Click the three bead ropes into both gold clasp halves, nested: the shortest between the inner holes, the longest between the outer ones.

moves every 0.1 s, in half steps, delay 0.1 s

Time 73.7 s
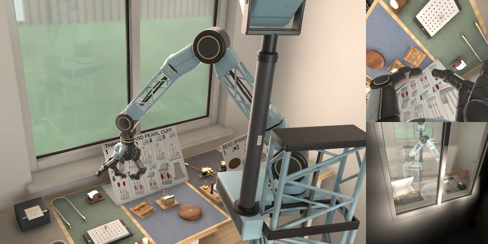C524 R443715578497600500400497502021t500477658i530625657m500521660r470624657e526563560

R386538466500428500500e428576522
R387540467500428500500e428582517
R390544468500428500500
R402560477499442503500
R418578483499460503500
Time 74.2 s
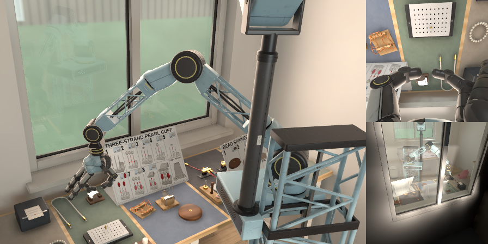C524 R415727569500600499419499442021t500477658i530625657m500521660r470624657e507586566

R441586490499478503500
R463584497
R479568501
R489550502
R494530502
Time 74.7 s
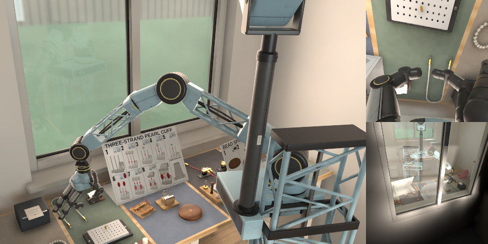C524 R405746568499600498425498434021t500477658i530625657m500521660r470624657e497605567

hold
R500500500501500502500
hold
hold
hold
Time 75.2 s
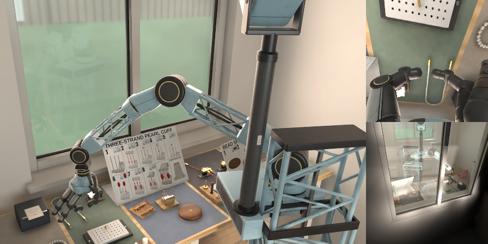C524 R404747568499600499425498434021t500477658i530625657m500521660r470624657e496605566

R493522500
R485546498
R482564497
R486562500
R493546500
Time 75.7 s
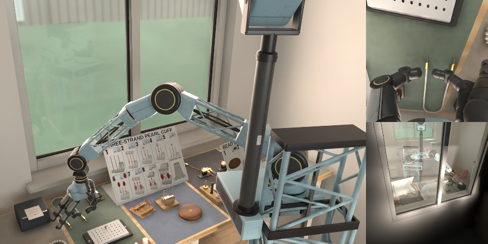C524 R401759568499600499425498434021t500477658i530625657m500521660r470624657e492616566

R497526502
R500510500
hold
Rt500500501
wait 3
Rt500501501m500499500
Rt500505501m500495500
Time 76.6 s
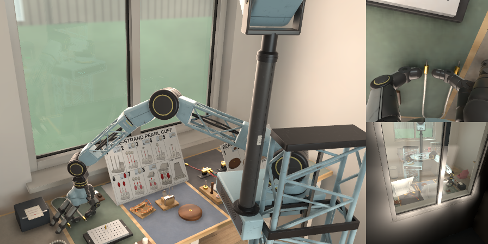C524 R401762568499600499425498434020t500477657i530625657m500521660r470624657e491619566

hold
Rm500495500
Rt500503500m500495500
Rt500503500m500495500
Rt500503500m500495500
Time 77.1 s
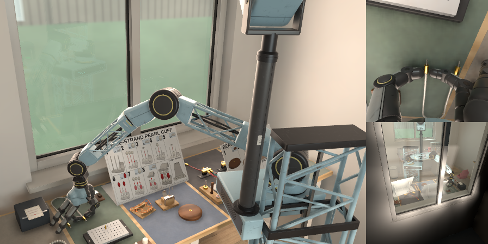C524 R400762568499600499425498434007t500482657i530625657m500513660r470624657e491619566

Rt500499500m500499500
Rt500501499i500498502m500496498r500498502
Ri500495504m500496497r500496504
Rt500503499i500494505m500495498r500495505
Ri500495504r500495504
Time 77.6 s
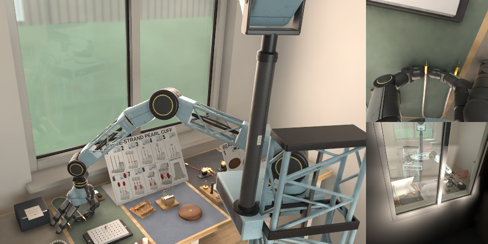C524 R400762568498600499425498434005t500483657i530620660m500511659r470622660e491619566

Ri500497503r500498501
R502494499
R502484499i500498502r500498502
R500472500i500501499
R500456500
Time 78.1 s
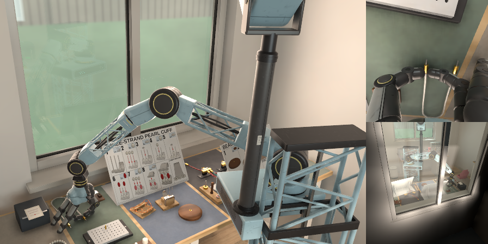C524 R400759568498600499425498434004t500483657i530618663m500510659r470619662e492616566

R501418502500504500500t500504499m500495498r500500499
R501380502502508499500i500502499m500494497r500501499
R501360502501510497500t500505498m500493497r500499500
R500360500499510498500t500506497i500501499m500492496r500495503
R499360503499510498500i500498501m500491495r500494504
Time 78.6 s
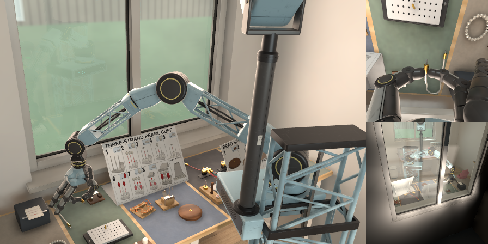C524 R400730568498600499421498439003t500484658i530618663m500510660r470615664e499598565

R503358501499510498500t500507497i500496503m500490495r500496503
R504358500501510497500t500507496i500495504m500489494r500497502
R507360500501510497500i500494504m500488494r500497502
R511362498499512498500t500508496i500496502m500487493r500497502
R514364500499516498500e538444478
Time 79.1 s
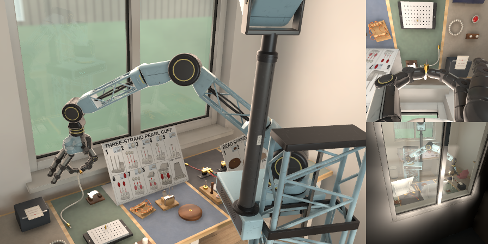C524 R402693568498600499415498447003t500484658i530610668m500510660r470610668e510580562

R515372502501524497500t500509495i500497502m500486492r500497502e536450475
R516378499501530497500t500510494i500496503m500485491r500497502
R521382503501534497500
R526382507499534498500t500511494i500496502m500483490r500497502
R532382510499534498500
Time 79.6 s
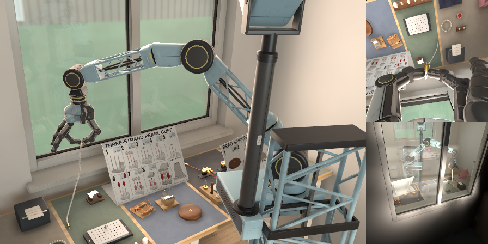C524 R407661569499600500404499471003t500484658i530606671m500510661r470606670e520567557

R538382516501534497500t500512493i500497502m500482489r500497502
R548384519501536497500i500498501m500481488r500497502
R554388525501538497500t500513492i500497502m500480487r500497502
R564394533499540498500
R570404539499544498500t500513491i500497501m500479486r500498501
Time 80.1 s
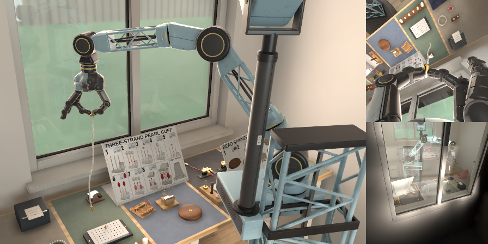C524 R419631575499600500400499505003t500485658i530602673m500510661r470602673e534555554

R577422546501548497500
R582440547501550497500t500514491i500497501m500478485r500498501
R587462556499548498500t500515490i500497501m500477484r500497501
R595478561499546498500
R601488566499544498500i500497502m500476484r500497501
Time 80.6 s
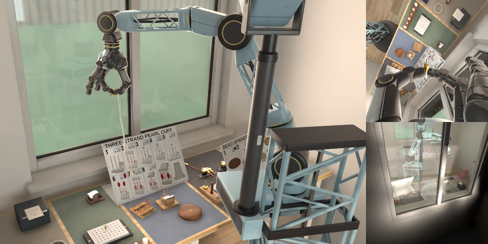C524 R442617589499600499412500547003t500485658i530597674m500510661r470598675e553544553

R605492569502544499500r500497501
R610492573502544499500
R613492578499542498500
R610492580499542498500
R609492583501542497500
